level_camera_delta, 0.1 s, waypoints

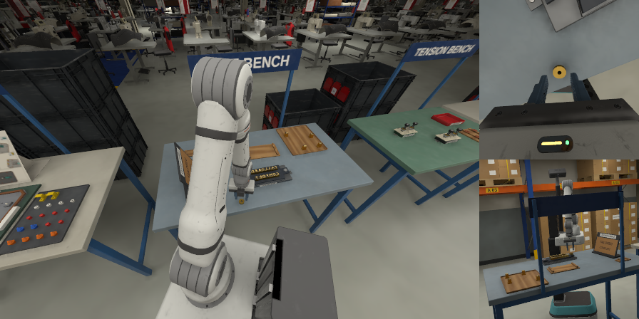R 9 699 419, 0 100 0, 99 0 -13, 40. Base. Head -77 46. Camera 747, 0 72 70, 100 0 0

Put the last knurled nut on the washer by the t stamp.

R500515500500500500500 E503500
